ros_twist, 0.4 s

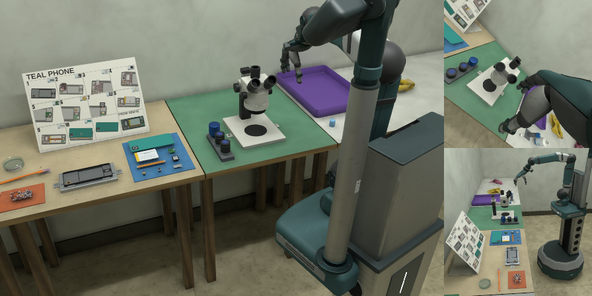R 456 -145 322, -6 -6 -100, 96 -27 -4, 84, tips 15 -3 124, 21 96 126, 4 96 125. Base. Camera -524 818 947, 68 -47 -56, -58 -82 -2

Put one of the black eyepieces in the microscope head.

twist: {linear: {x: 0.024, y: 0.037, z: -0.018}, angular: {x: -0.03, y: 0.00, z: 0.15}}
gripper: {position: 0.064}
thumb: {thumb_x: 0.000, thumb_y: 0.030, thumb_z: 0.000}
index: {index_x: 0.000, index_y: -0.025, index_z: -0.002}
middle: {middle_x: 0.000, middle_y: -0.030, middle_z: 0.000}
cmd_vel: {linear: {x: 0.001, y: 0.000}, angular: {z: -0.001}}
